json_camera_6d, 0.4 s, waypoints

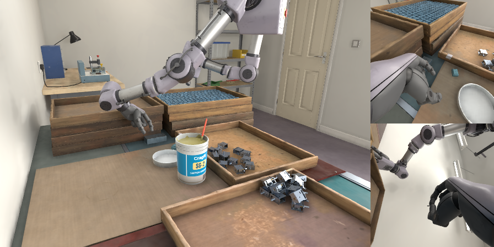R -123 -299 1331, -98 11 -17, 14 -22 -96, 0, tips 15 41 108, 21 50 109, 5 44 65, -12 41 58, -28 39 53. L -170 30 1090, 45 89 -3, -28 11 -95, 31, tips 15 -15 124, 23 -78 126, 5 -43 74, -11 -40 66, -27 -37 60. Base. Camera 476, 0 -95 -33
{"right": {"position": [-0.123, -0.299, 1.331], "rotation": [0.140, 0.970, -0.201, 0.142, -0.220, -0.965], "gripper": 0.000, "thumb": [0.015, 0.041, 0.108], "index": [0.021, 0.050, 0.109], "middle": [0.005, 0.044, 0.065], "ring": [-0.012, 0.041, 0.058], "little": [-0.028, 0.039, 0.053]}, "left": {"position": [-0.170, 0.030, 1.090], "rotation": [0.846, -0.441, -0.301, -0.283, 0.107, -0.953], "gripper": 0.031, "thumb": [0.015, -0.015, 0.124], "index": [0.023, -0.078, 0.126], "middle": [0.005, -0.043, 0.074], "ring": [-0.011, -0.040, 0.066], "little": [-0.027, -0.037, 0.060]}, "base": [0.000, 0.000, 0.000]}

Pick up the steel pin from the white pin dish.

{"right": {"position": [-0.123, -0.300, 1.330], "rotation": [0.144, 0.968, -0.208, 0.140, -0.228, -0.964], "gripper": 0.000, "thumb": [0.016, 0.044, 0.106], "index": [0.021, 0.047, 0.107], "middle": [0.005, 0.044, 0.065], "ring": [-0.011, 0.042, 0.059], "little": [-0.027, 0.038, 0.054]}, "left": {"position": [-0.100, 0.053, 1.098], "rotation": [0.750, -0.551, -0.366, -0.326, 0.173, -0.929], "gripper": 0.031, "thumb": [0.015, -0.015, 0.124], "index": [0.023, -0.078, 0.126], "middle": [0.005, -0.043, 0.075], "ring": [-0.011, -0.040, 0.066], "little": [-0.027, -0.037, 0.060]}, "base": [0.000, 0.000, 0.000]}
